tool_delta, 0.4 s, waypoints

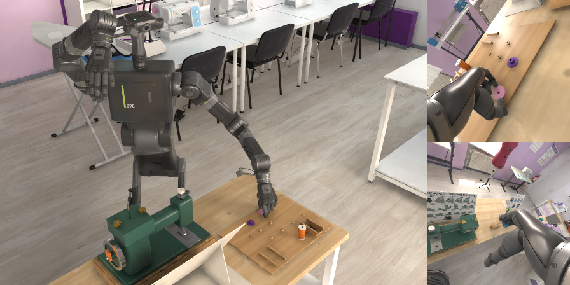R -353 613 1327, 0 100 0, -6 0 -100, 96, tips 15 -12 123, 21 106 124, 4 106 125, -13 107 122, -28 104 102. L 204 1276 1486, 0 100 -1, -22 1 98, 18, tips 17 -24 106, 17 -69 107, 6 -44 64, -10 -41 58, -22 -40 53. Base. Camera 1280, 0 52 85, 100 1 0

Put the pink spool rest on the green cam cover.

R500501500t500500500 L535484457500503504485t500493498i501508498m500500499r499497498l500500499 B500500500
